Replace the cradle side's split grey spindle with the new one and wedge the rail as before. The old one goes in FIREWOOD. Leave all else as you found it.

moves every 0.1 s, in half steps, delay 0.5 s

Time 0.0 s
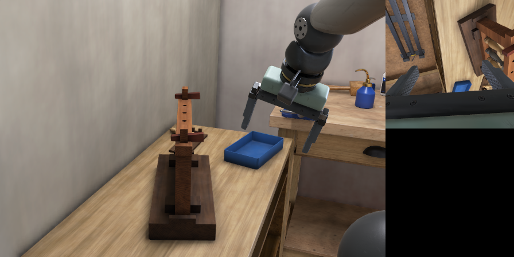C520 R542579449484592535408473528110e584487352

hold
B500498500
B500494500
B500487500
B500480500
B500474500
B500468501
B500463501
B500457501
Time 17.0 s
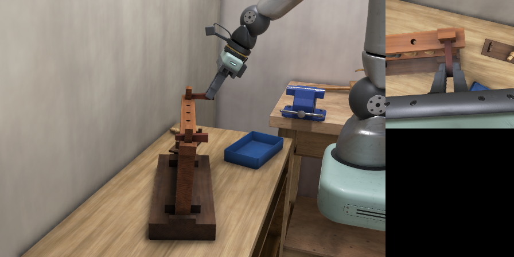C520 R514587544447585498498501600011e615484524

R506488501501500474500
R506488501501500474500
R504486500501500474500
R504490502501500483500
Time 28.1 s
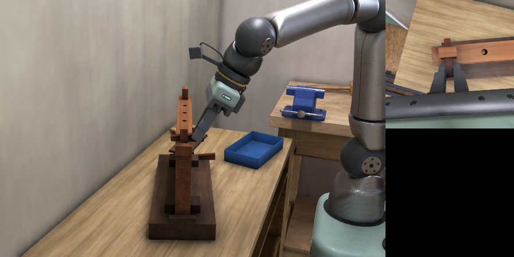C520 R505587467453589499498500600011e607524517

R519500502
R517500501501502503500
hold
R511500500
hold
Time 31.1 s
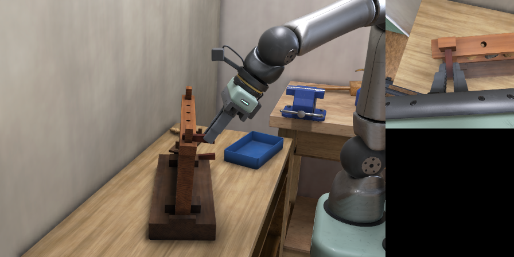C520 R511587467448585499498500600011e616524517

R506498501501502498500
R508508501499502526500
R508516501500500546500
R511512500500500535500
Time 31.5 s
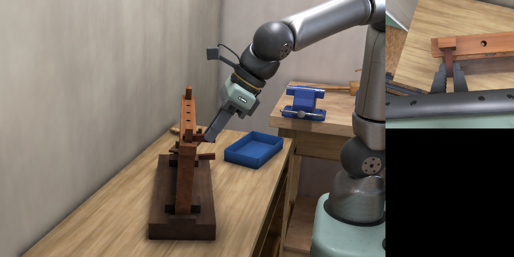C520 R512586467454589499498501600011e613524517

R509504500500500509500
R508492501501502472500
R511482500501500448500
R508484501500500461500
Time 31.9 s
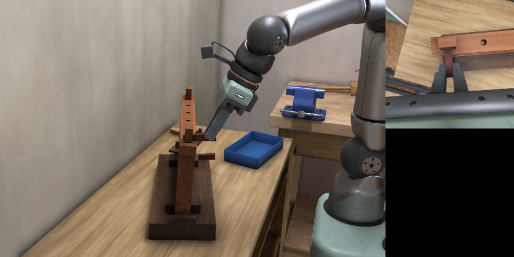C520 R512587467447585499498500600011e620524517

R506494501501500492500
R506510501500502529500
R506520501499502552500
R508516501500500539500
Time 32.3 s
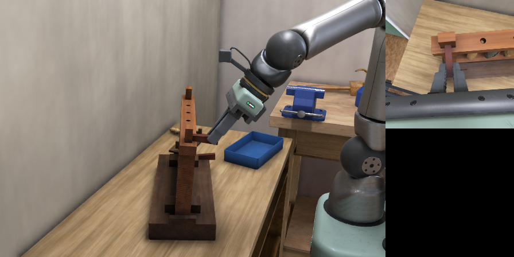C520 R514587467450587499498500600011e615524517

R510504502500500509500
R508488501501500472500
R511478500501500448500
R509482500499500462500
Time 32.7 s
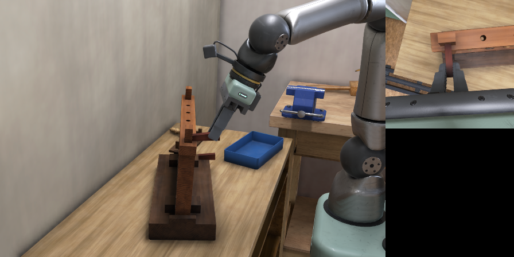C520 R514587467447585499499500600011e621524518

R506494501501500494500
R506512501500500529500
R506522501500502550500
R508518501500500539500
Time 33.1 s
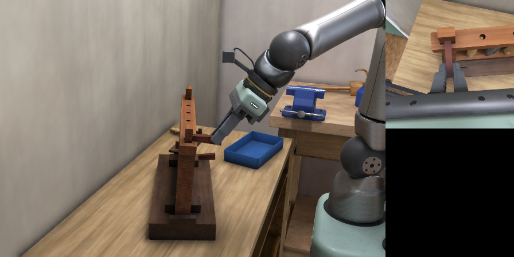C520 R515587467450587499498500600011e616524518

R506506501501500513500
R504494502500500489500
R503488499501500474500
R500492500500500480500
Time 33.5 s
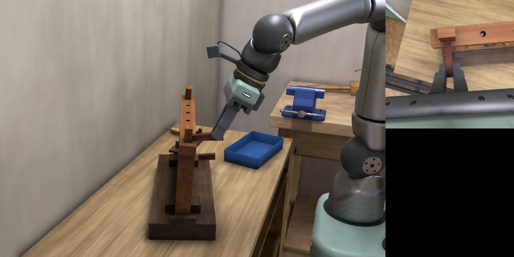C520 R516587467448585499498500600011e623524518

hold
hold
R500500500500500500500
hold
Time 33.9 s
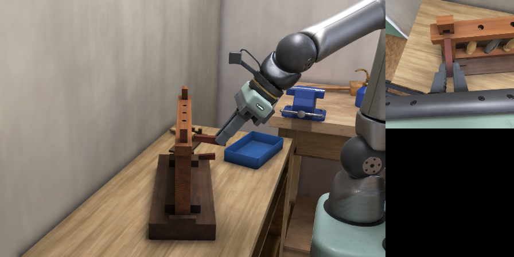C520 R517588467443582499499500600011e623524518

hold
hold
hold
hold
